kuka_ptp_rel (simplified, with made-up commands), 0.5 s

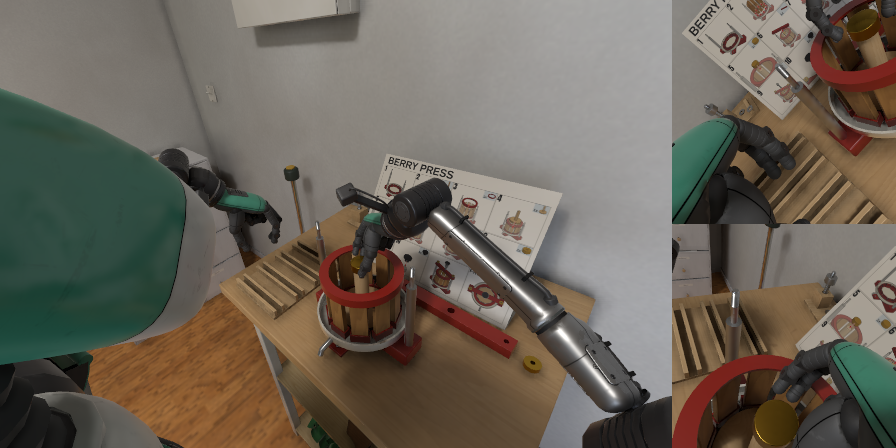R joints 84 36 -62 102 75 -69 39, 539 8 185, -20 31 -93, 88 48 -3, 49, tips 15 13 124, 24 76 126, 6 77 125, -10 42 57, -22 41 52. L joints 113 78 -89 121 89 -62 13, 496 230 202, 1 1 -100, -85 53 0, 44, tips 15 -17 124, 24 -77 126, 6 -77 125, -10 -40 65, -22 -39 59. Torso joints 178. Base. Camera 119 -205 580, 71 44 -54, 47 -88 -10

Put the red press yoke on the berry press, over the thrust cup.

R: PTP_REL {A1 1.47, A2 0.48, A3 1.14, A4 -0.11, A5 0.79, A6 -1.86, A7 0.76}
R: GRIP(43.9)
R: SET_thumb({thumb_x -0.1, thumb_y 6.6, thumb_z 0.0})
R: SET_index({index_x 0.0, index_y -2.3, index_z 0.0})
R: SET_middle({middle_x 0.0, middle_y -2.7, middle_z 0.0})
R: SET_ring({ring_x 0.1, ring_y -1.8, ring_z 5.6})
R: SET_little({little_x 0.8, little_y -1.0, little_z 5.1})
L: GRIP(44.2)
